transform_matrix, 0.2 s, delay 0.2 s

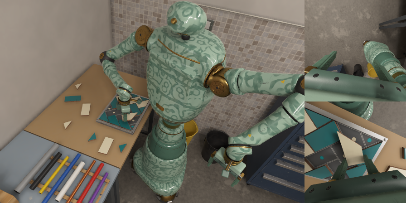R 251 -179 855, 1 -1 -100, 49 87 -1, 49. L 212 441 997, 0 0 -100, -1 -100 0, 110. Base. Camera 771 495 1808, -54 -48 -69, -72 69 8
right matrix: -0.871 0.492 0.006 0.251 0.492 0.871 -0.010 -0.179 -0.010 -0.006 -1.000 0.855; gripper: 0.049
left matrix: 1.000 -0.006 0.002 0.212 -0.006 -1.000 -0.001 0.441 0.002 0.001 -1.000 0.997; gripper: 0.110
base: 0.000 0.000 0.000

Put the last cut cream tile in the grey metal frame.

right matrix: -0.947 0.321 0.004 0.233 0.321 0.947 -0.012 -0.152 -0.008 -0.010 -1.000 0.844; gripper: 0.039
left matrix: 1.000 -0.006 0.002 0.212 -0.006 -1.000 -0.002 0.441 0.002 0.002 -1.000 0.997
base: 0.000 0.000 0.001
